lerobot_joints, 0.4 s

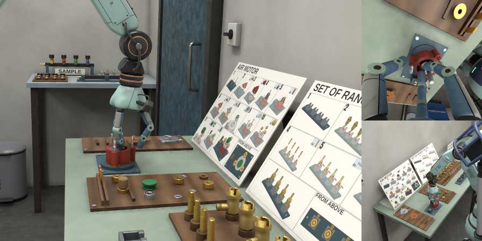R joints -3 19 119 2 39 -171, 380 26 63, -9 2 -100, -99 14 9, 29, tips 0 -42 147, 11 7 147, -12 7 147. Torso joints 277. Base. Camera 225 -1052 364, 27 94 -22, 96 -26 4
{"j1.pos": -2.9, "j2.pos": 19.4, "j3.pos": 119.2, "j4.pos": 1.8, "j5.pos": 38.7, "j6.pos": -170.7, "grip.pos": 21, "thumb_x.pos": 0.0, "thumb_y.pos": -41.5, "thumb_z.pos": 146.9, "index_x.pos": 11.1, "index_y.pos": 6.9, "index_z.pos": 146.9, "middle_x.pos": -11.9, "middle_y.pos": 6.6, "middle_z.pos": 146.9, "t1.pos": 276.5, "forward.pos": 0.0, "left.pos": 0.0, "turn_left.pos": 0.0}

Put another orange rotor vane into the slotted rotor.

{"j1.pos": -1.8, "j2.pos": 12.8, "j3.pos": 118.4, "j4.pos": 2.1, "j5.pos": 45.7, "j6.pos": -170.1, "grip.pos": 21, "thumb_x.pos": 0.0, "thumb_y.pos": -40.8, "thumb_z.pos": 146.8, "index_x.pos": 11.3, "index_y.pos": 6.9, "index_z.pos": 146.9, "middle_x.pos": -11.7, "middle_y.pos": 6.6, "middle_z.pos": 146.9, "t1.pos": 276.6, "forward.pos": -0.1, "left.pos": 0.1, "turn_left.pos": 0.0}
